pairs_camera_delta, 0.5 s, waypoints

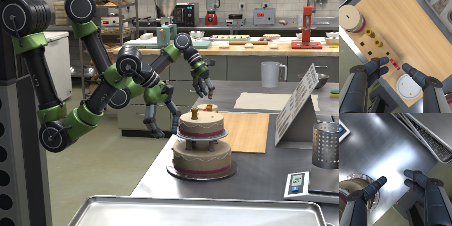R -9 54 1533, 23 97 -2, -79 18 -58, 36, tips 0 -27 145, 12 26 147, -12 26 146. L 155 -77 2158, 27 85 45, 54 25 -80, 28, tips 0 23 145, 12 -22 147, -12 -22 146. Base. Camera 656, -2 -97 -26

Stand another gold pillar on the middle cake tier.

R: position x=+0 y=+0 z=+0 grip=+1 thumb thumb_x=+0 thumb_y=+0 thumb_z=+0 index index_x=+0 index_y=+0 index_z=+0 middle middle_x=+0 middle_y=+0 middle_z=+0 | L: position x=+15 y=+14 z=+96 rotation rx=+0.1 ry=-2.7 rz=-1.2 grip=-1 thumb thumb_x=+0 thumb_y=+0 thumb_z=+0 index index_x=+0 index_y=+0 index_z=+0 middle middle_x=+0 middle_y=+0 middle_z=+0 | base forward=+0 left=+0 turn_left=+0.0
